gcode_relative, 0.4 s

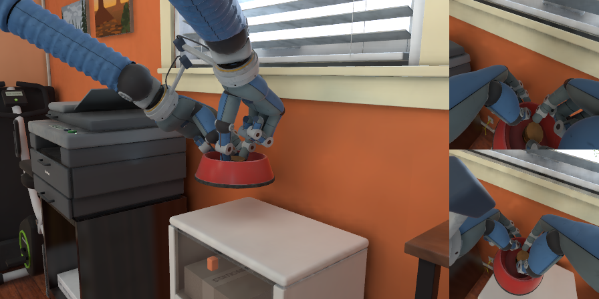R 942 98 982, -3 28 -96, 99 11 0, 21, tips 26 42 198, 28 106 200, 11 72 101, -19 68 90. L 996 157 958, 42 -57 -71, -77 -64 6, 16, tips 26 -51 197, 41 -90 200, 11 -97 198, -18 -69 90. Camera 346 -589 1169, 62 76 -19, 78 -63 0

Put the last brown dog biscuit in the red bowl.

T1 G91 G1 X-0.2 Y-0.4 Z-0.6 A0.0 B0.0 C0.0 S5.3
T2 G91 G1 X0.0 Y0.0 Z0.0 A0.0 B0.0 C0.0 S1.8
